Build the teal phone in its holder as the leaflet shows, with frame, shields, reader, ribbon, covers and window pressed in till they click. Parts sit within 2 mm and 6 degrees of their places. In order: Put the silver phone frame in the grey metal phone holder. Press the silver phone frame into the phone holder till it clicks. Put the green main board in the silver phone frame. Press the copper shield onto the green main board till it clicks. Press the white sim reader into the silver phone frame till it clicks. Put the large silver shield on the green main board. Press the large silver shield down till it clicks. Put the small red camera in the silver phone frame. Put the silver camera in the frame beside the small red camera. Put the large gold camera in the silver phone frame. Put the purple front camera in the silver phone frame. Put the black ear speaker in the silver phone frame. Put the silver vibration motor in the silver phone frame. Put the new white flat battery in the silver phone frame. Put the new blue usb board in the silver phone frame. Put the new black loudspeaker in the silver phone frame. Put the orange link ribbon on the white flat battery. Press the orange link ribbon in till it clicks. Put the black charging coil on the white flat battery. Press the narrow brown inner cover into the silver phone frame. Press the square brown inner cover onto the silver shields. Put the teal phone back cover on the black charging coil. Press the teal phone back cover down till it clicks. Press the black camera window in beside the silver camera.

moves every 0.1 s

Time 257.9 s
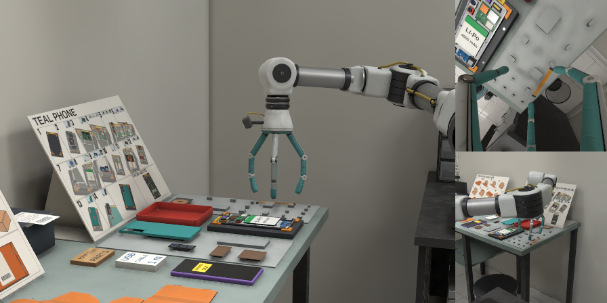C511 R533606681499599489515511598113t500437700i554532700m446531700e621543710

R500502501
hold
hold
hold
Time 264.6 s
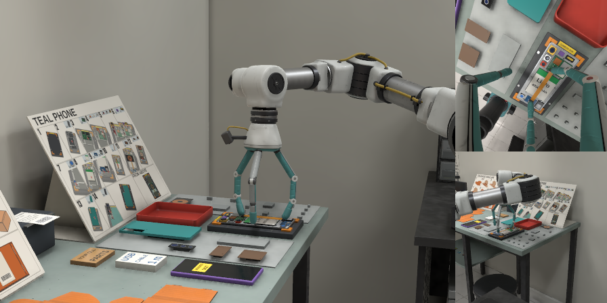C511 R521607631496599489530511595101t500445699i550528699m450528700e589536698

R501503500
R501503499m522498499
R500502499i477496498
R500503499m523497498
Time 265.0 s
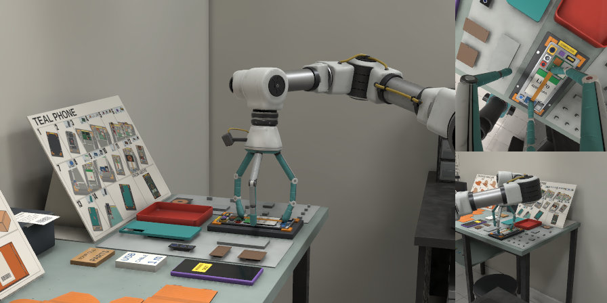C511 R521608631496599489530511595101t500445699i550528699m449528700e590537698

R500504499
R500507499i476496498m524496498
R500509499m525496498
R501510499i475496499
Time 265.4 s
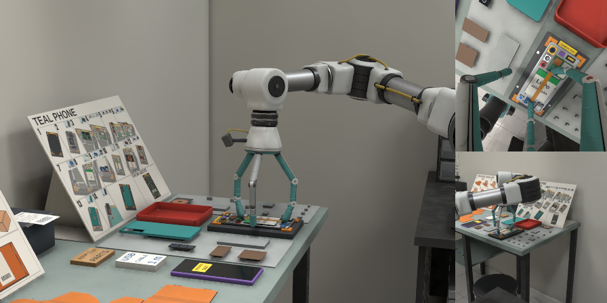C511 R521609631496599490530511595101t500445699i550527699m449528699e589537698

R501511499m526496499
Rm527496499
Ri474496499
Ri473497499m527496500
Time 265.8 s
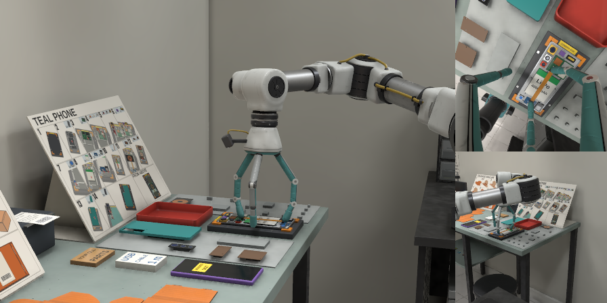C511 R521609631496599491530510595100t500445699i550527699m450528698e589537698

Rm528496500
Ri472497499
Rm529495500
Ri471497499
R501506499m530495500
R500503499i470497499m531495500
R500501500
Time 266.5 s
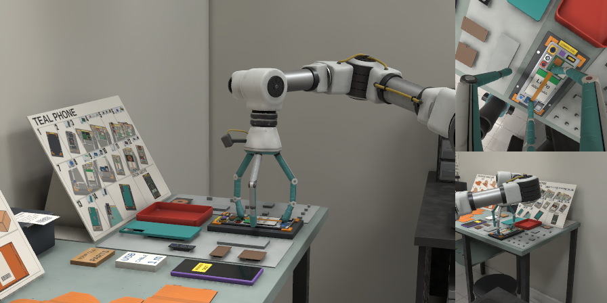C511 R521609631497600491530510595100t500445699i550528699m450528699e589537698

R501500500t500496501i473499499m528497500
Rt500493500i476501499m525499500
Ri477502499m524500499
R501501499t500496500i478502499m523500499
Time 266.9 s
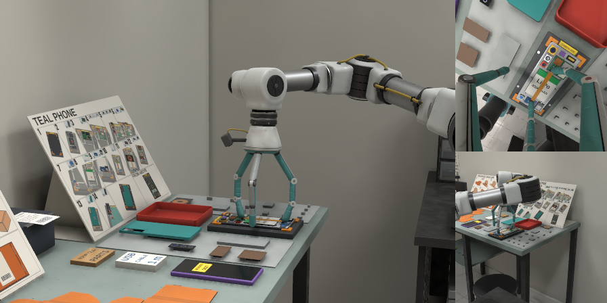C511 R521608631497599490530511595105t500438699i550529700m450529701e589537698

Ri479502499m522500499
Ri479502499m521500499
R501501500i480503499
R501499500i481503499m520500499
R500496501i482503499m519500499
R498494503500502500500m518500499
R495492507500506500500t500503500i492501499m508500499
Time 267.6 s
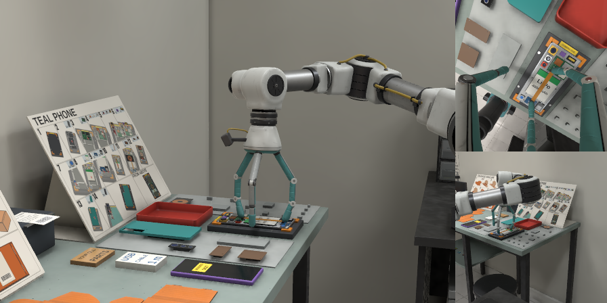C511 R521608631497599489530512595107t500437700i550530700m449530701e589537698

R489492514501512499500t500508500i500501499m500500499
R482495521501518498500t500511500i502499499m499500499e500496499
R474497527502525497500t500511500i502498500m497500500
R468498534502530497500t500512500
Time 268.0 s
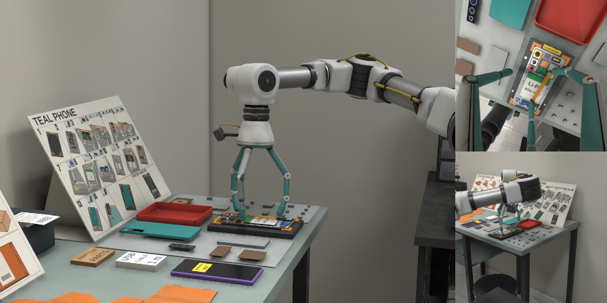C511 R516606637497599490547510588101t500448700i551530699m448531700e589536698

R463498540502536496500t500512500
R459499545502540496500t500501500i499499500m501499500
R456498548503543496500t500503499i491495499m509495499
R454498549503544497500t500503500i498499500m501499500
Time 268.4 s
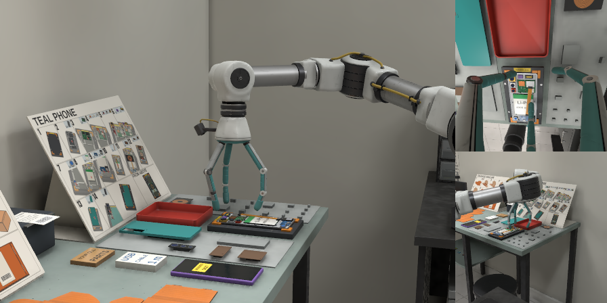C511 R505606650498600492575507565096t500456700i551529700m447530700e586535695

R454498550503545498500i495497500m504498500e479498484
R455498550503545498500t500504500i494496500m506497500
R456497548504543499500i490494500m510494500
R459497544504540499500i489494500m510494500
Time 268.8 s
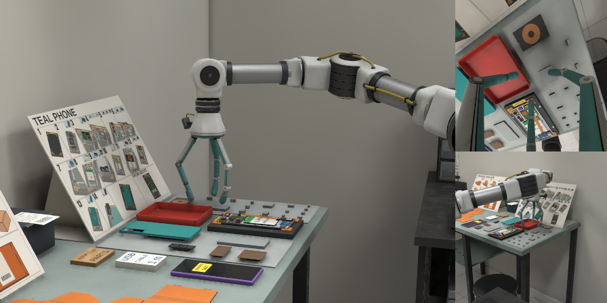C511 R491606667499600495598502521081t500462699i543525699m455526700e578535690

R464498539504536499500i491495500m510494500
R469499534503531499500i496498500m504497500
R475499527503525500500i497499500m504497500
R482500519502518501500t500505499i495497499m505497499
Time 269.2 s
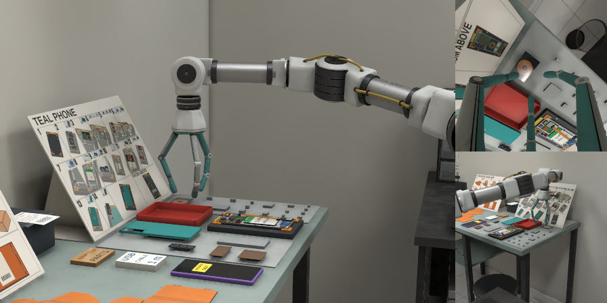C511 R479606682500600498597499478065t500462699i534519699m465520700e569536682

R490501511502511501500t500510499i488493498m512494498
R496502505t500501500i498499500m503499500
R499502501t500495501i504502501m497502501
Rm494503501
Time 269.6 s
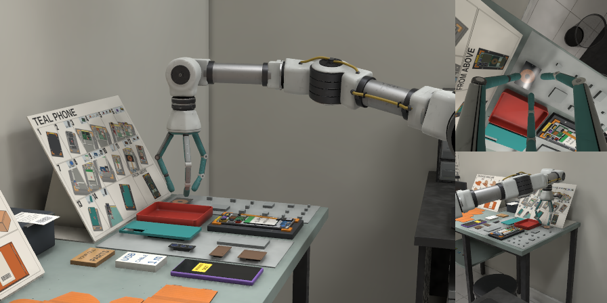C511 R476606686500600500595500469051t500467699i527516699m472516699e566537680

hold
hold
R501499499
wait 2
Ri501501500
Rt500494500i506503500m495503500
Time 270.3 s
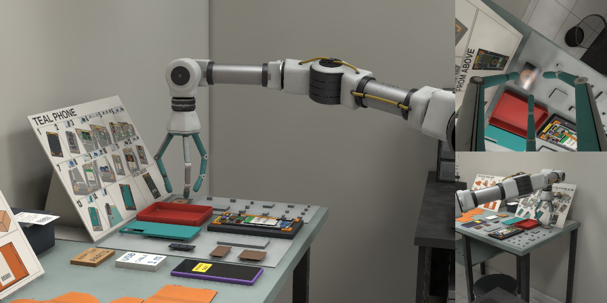C511 R476607686500600500595500468062t500462699i533519699m467519699e566537680

R502498498t500488500i510506500m490506500
R504497496500498500500t500484500i514508500m486508500
R507496492500495500500t500483500i515509500m485509500
R514496484500488500500t500485500i514508500m487508500
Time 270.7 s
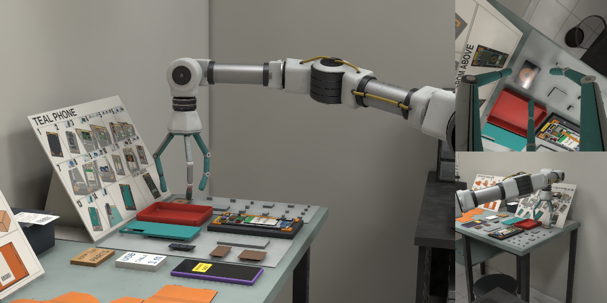C511 R477607685500600500596500472101t500443700i549528700m451528700e567537681

R522496476500481500500t500491500
R530496467500473500500
R537497460500466500500i501501500
R542497453500461500500m499500500
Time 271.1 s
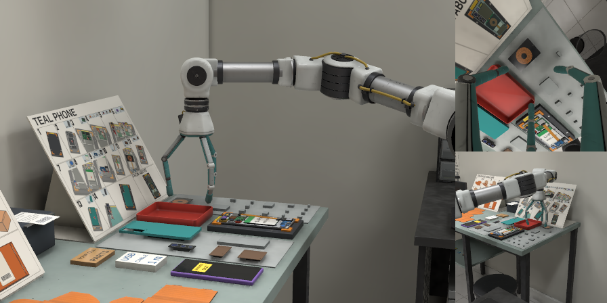C511 R486606674499600500600501502114t500437700i555532700m446532700e574535687

R546496449500457500500e521495518
R549496446500455499500e520494515
R549496445500454499500e517495512
R549497446500455499500e513496509
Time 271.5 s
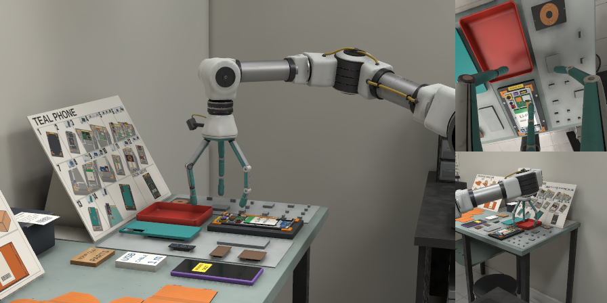C511 R498605658499600501590501544114t500437700i555532700m445532700e582532692

R547497448500456499500
R543497453499460499500
R538497458499464499500
R531499466500472499500
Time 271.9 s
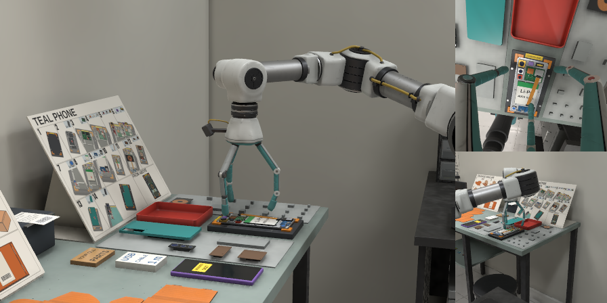C511 R513605641499600500556500583114t500437700i555532700m445532700e585531694

R523500474500478499500
R515501483500487499500
R508502491
hold
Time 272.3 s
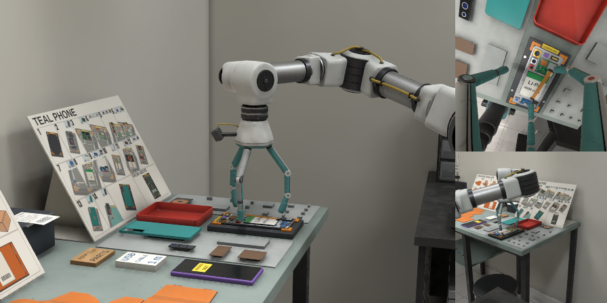C511 R517605635499600500543500590114t500437700i555532700m445532700e584531694

R501501498
hold
hold
hold
R501500499500499500500
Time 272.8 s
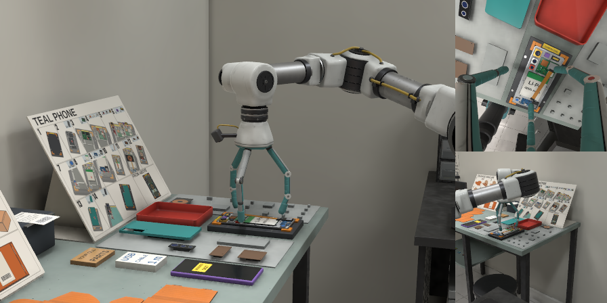C511 R517606635500600500543500590114t500437700i555532700m445532700e584532694

hold
R501502499
R501504499
R501506499
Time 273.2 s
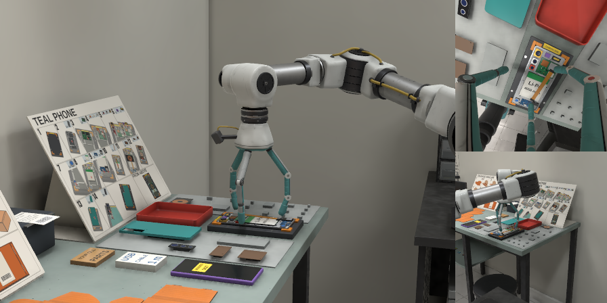C511 R517607635500600500542500591114t500437700i555532700m445532700e584532694

R501507499
R501506499
R501504499
R501502499
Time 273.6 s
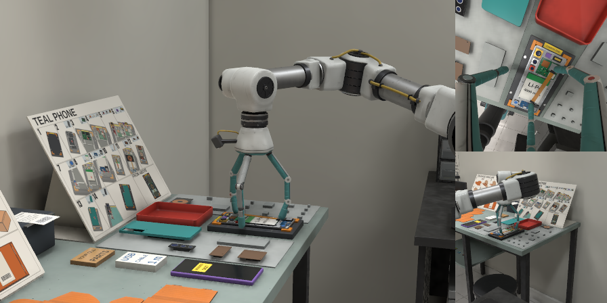C511 R517609635500600500542500591114t500437700i555532700m445532700e584533694

hold
hold
Rt500505500i496498500m504498500
hold
Rt500505500i496498500m504498500
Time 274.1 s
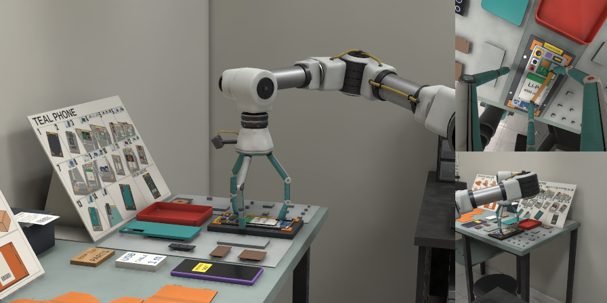C511 R518609635500600500542500591110t500439700i554531700m446531700e584533694

Rt500501500i499500500m501500500
Rt500505500i493496500m507496500
Rt500510500i486492500m514492500
Rt500511499i485491499m516491499
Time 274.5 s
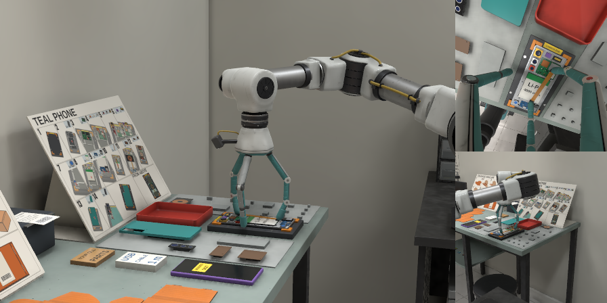C511 R518609635500600500542500591097t500449700i550527700m450527700e584533694

Rt500511499i483491499m517491499
Rt500494500i497502500m503502500
Ri496503500m503504500
Ri496504500m504505500
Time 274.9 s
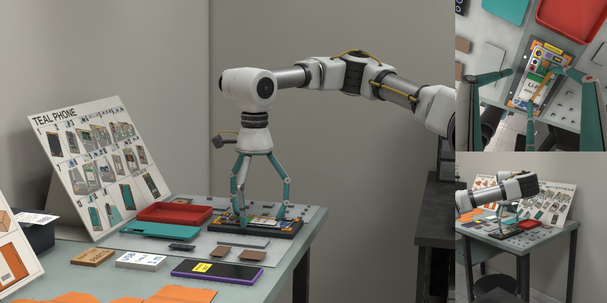C511 R517609635500600500542500591100t500446699i550527699m450527699e584533694

Ri495503500
Rm505502500
Ri494501500m506501500
hold
R501498499i493499500m507499500
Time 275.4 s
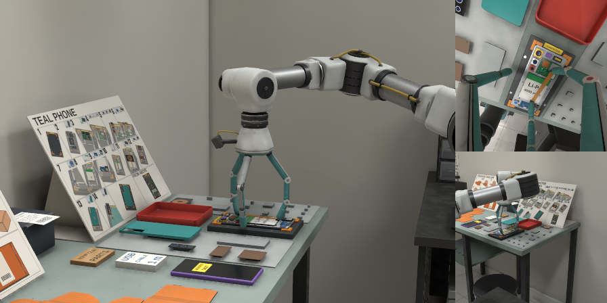C511 R517609635500600500542500591102t500445699i550529699m450530699e584533694

R501495499
R501492498500499500500i492499500
R502489496500498500500i492498500m508498500
R504490493500496500500i491498500
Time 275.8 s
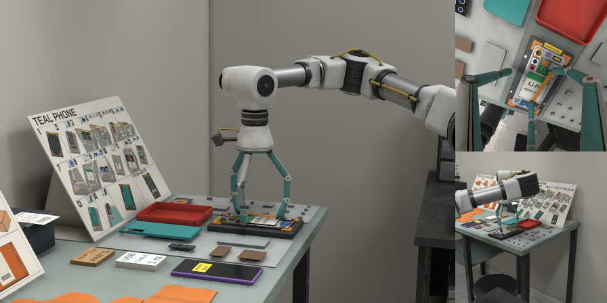C511 R518608635500600500542500591102t500445699i550529699m450530699e584533694

R507493489500494500500m509497500
R509496487500493500500i490498500
R509499487500493500500i490497500m510497500
R507501490500494500500i489497500m511497500
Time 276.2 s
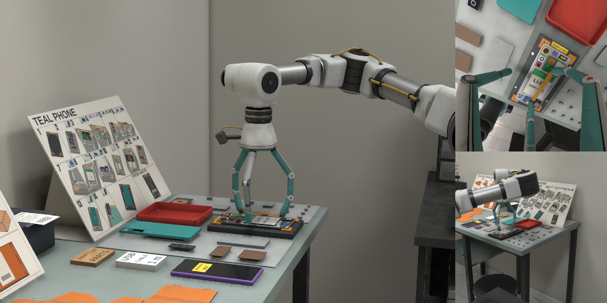C511 R520606632500600500535500594101t500445699i550529699m449529699e584532693

R504502493
R503502496i488497500m512497500
R502502497
Rm513497500
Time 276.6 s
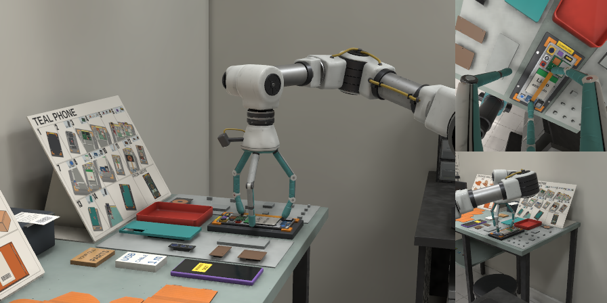C511 R521607630500600500532500595101t500445699i550528699m449528699e583533693

Ri487497500
Rm514496500
Ri486497500
Ri485497500m515497500
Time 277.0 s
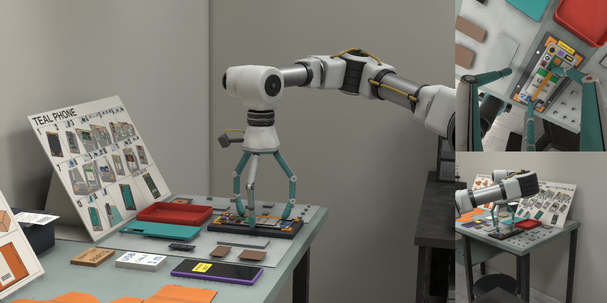C511 R521607630500600500532500595100t500445699i550528700m450527700e583533693

Rm515497500
Ri484497500m516497500
hold
Ri483496499m517497499
R501500500500499500500m517498499
R501500501i482496499
R501502501499499500500m518498499
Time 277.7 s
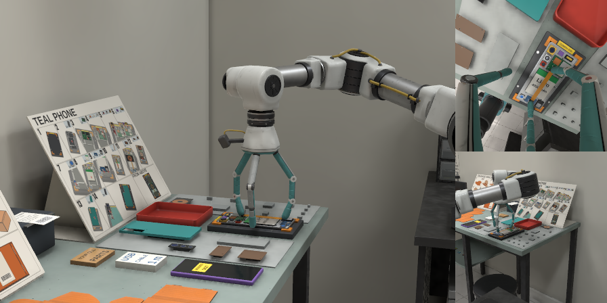C511 R521608630500600500531500595100t500445699i550528700m450527700e583533693

R501502501i481496498
R501503500m519498499
R500502499i480496498e502501502
R500502499i480497498m520498498e501501501
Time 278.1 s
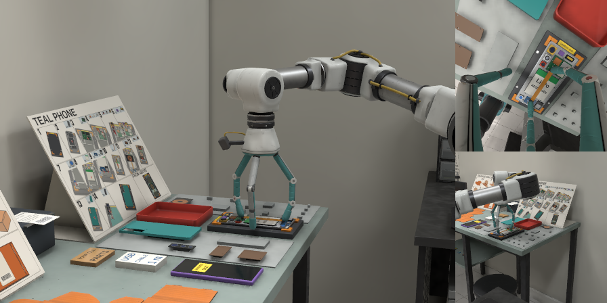C511 R521609631500600499531501595100t500445699i550527700m450527700e584534694

R500502499e501500501
R501503499i479497498m521498498
R501505499
R501507499i479498498m522497498
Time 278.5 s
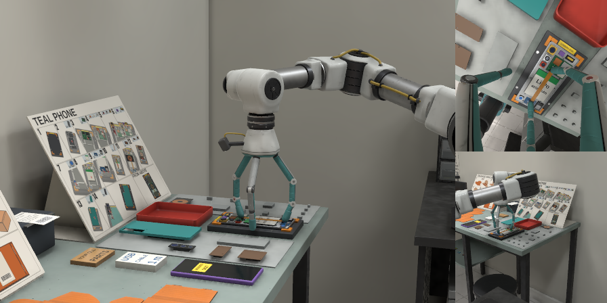C511 R521609631500600499531501595100t500445699i550527699m449528699e584533694

R501509499i478498498m523497498
R501510499i478498499
R500511499i477497499m524497499
hold
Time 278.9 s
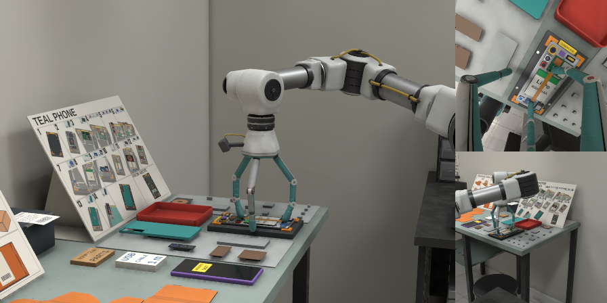C511 R521610631500600500531500595101t500445699i550528698m449529698e583533694

R501510500i476497500m525496500
Ri475497500m526496500
Rm526495500
Rm527495500
Ri474497500
R501508500m528495500
R501504500i473497500
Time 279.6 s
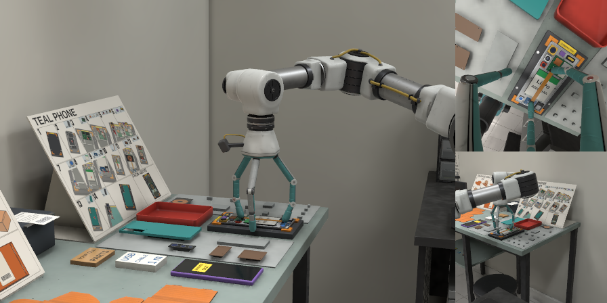C511 R521610630500600501531499595101t500445699i550528699m450529699e583533693

R501501500i472497500m529495500
R501500500
R501499500i472497499m530494499
Rm531494498
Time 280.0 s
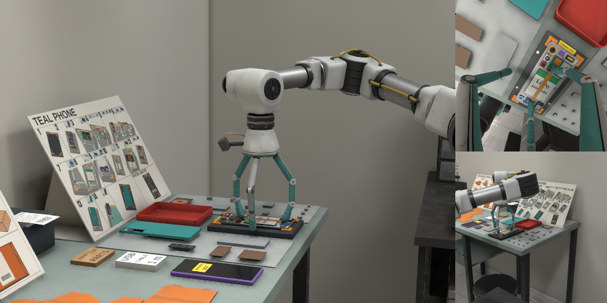C511 R521609631500600500531500595100t500445699i550527700m449528700e583533694

Rt500493500i478501499m524498499
Rt500492500i480503499m523500499
Rt500493500i481503500m522500499
Ri482504500m521501499
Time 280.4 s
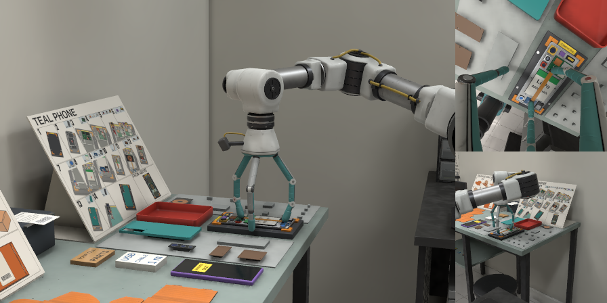C511 R521609630500600499531501595106t500437699i550528700m450529700e584533694

Ri483504499m520501499
Ri484504499m519501499
R501500501500500500500i485505499m518501499
Rm517501499
Ri486505499m516502499
Ri487506499m515502499
R501499501i488506499m514503499
R501497501i489506499m513503499
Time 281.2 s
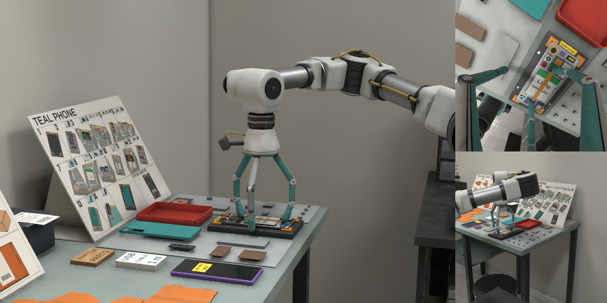C511 R521609630499600498531502595107t500437699i550530700m450530700e584533694

R501495501i490506499
R501492501i491506499m511503499
R500492500i501499500m501501500
Ri511496500m487499500
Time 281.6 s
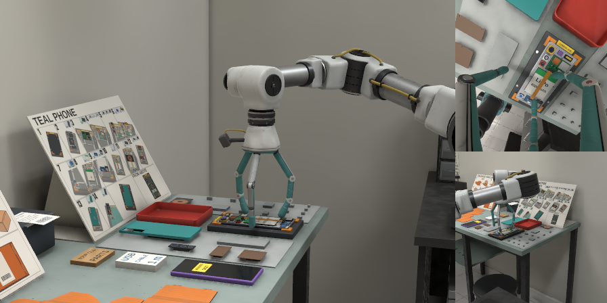C511 R521607631500600499531502595102t500437699i544535699m459533700e585533694

Ri512496500m486499500
Ri509498500m489499500
hold
hold
hold
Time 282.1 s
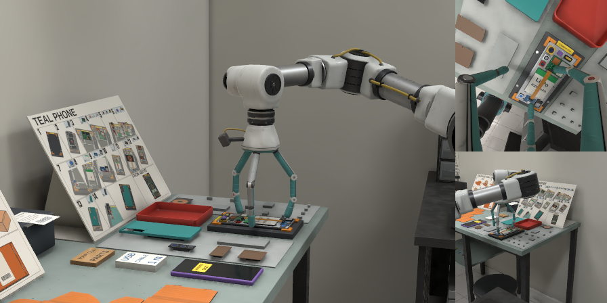C511 R521607631500600499531501595114t500437699i554532699m445531700e584533694

R502499497501500501500
R502499495502500503500
R503500494502500504500
R503500493502500504500
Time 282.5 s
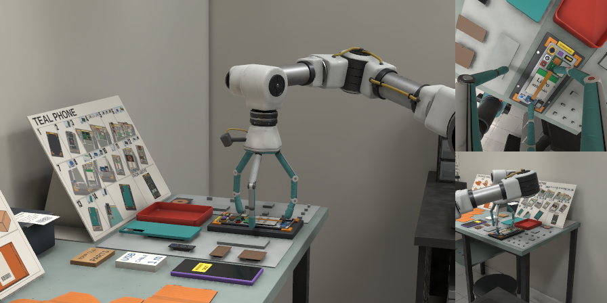C511 R521607630497600500531501595114t500437699i554532699m445531700e584532694

R503502495
R501503497
R501503498
R501503499
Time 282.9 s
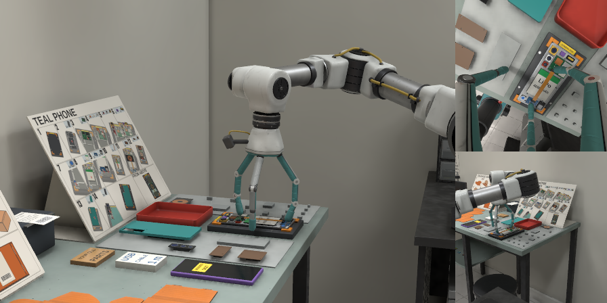C511 R521608629495600501531500595114t500437699i554532699m445531700e584532694

hold
hold
hold
R502500498
R503500498
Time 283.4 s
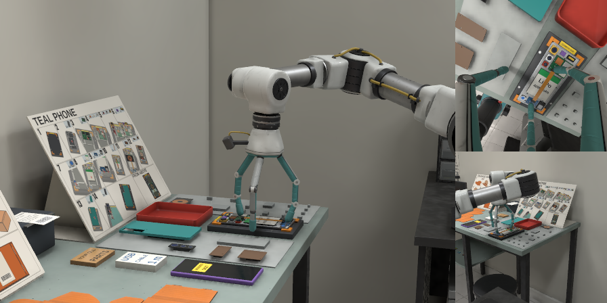C511 R521609629496600501531500595113t500437699i554532699m446531700e584532694

Rm499501500
hold
hold
Rm498501500
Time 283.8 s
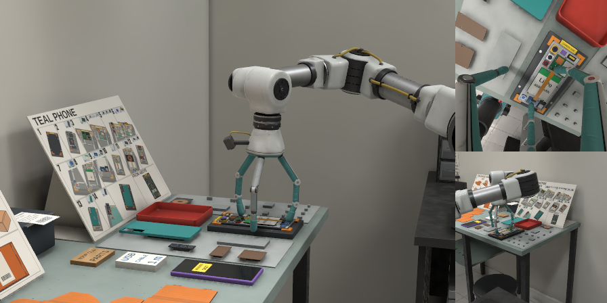C511 R522609629496600501531500595113t500437699i554532699m446532699e584532694

Rm498501500
Rm498501500
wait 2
R501499499m497501500
R501498499
